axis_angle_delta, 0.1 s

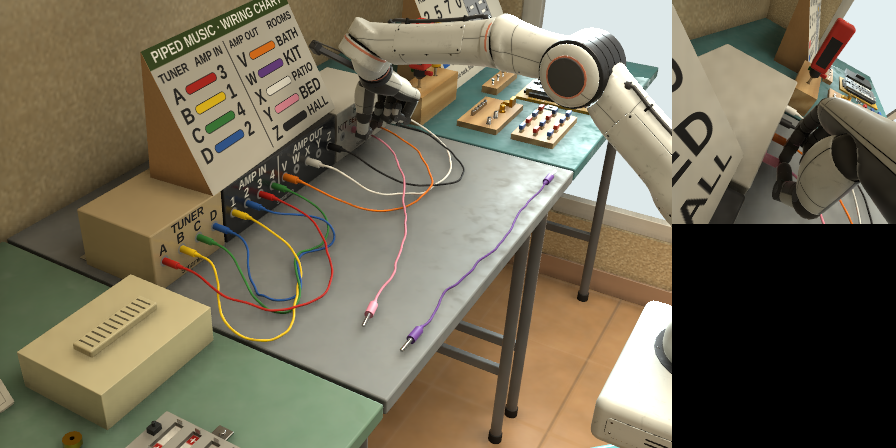R 812 -247 47, 18 0 -98, 0 -100 0, 0, tips 22 56 156, 26 75 158, 10 63 91, -14 59 81, -31 58 73. Base. Camera 29 1136 800, 45 -72 -52, -85 -53 0

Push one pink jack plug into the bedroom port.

position: 0.4 0.0 0.1; rotation: -0.31 -0.47 0.83 0.4; thumb: 0.1 0.5 -0.3; index: 0.1 -0.5 -0.3; middle: 0.0 0.0 0.0; ring: 0.0 0.0 -0.1; little: 0.1 0.0 0.0
base: 0.0 0.0 0.0
